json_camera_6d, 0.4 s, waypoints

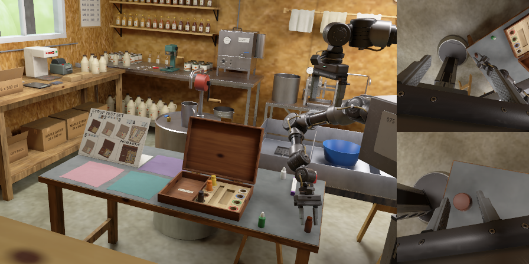R 487 399 1641, 0 96 -27, -99 -3 -10, 48. L 419 -109 1230, -6 95 32, -38 -32 87, 110. Base. Camera 924, 6 -94 -32
{"right": {"position": [0.487, 0.399, 1.641], "rotation": [0.106, -0.272, -0.956, -0.994, -0.030, -0.101], "gripper": 0.048}, "left": {"position": [0.419, -0.109, 1.230], "rotation": [-0.924, 0.073, -0.375, -0.378, -0.318, 0.869], "gripper": 0.110}, "base": [0.000, 0.000, 0.000]}

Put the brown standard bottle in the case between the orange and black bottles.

{"right": {"position": [0.487, 0.399, 1.642], "rotation": [0.106, -0.272, -0.956, -0.994, -0.031, -0.101], "gripper": 0.043}, "left": {"position": [0.419, -0.109, 1.230], "rotation": [-0.924, 0.073, -0.375, -0.378, -0.318, 0.869], "gripper": 0.110}, "base": [0.000, 0.000, 0.000]}
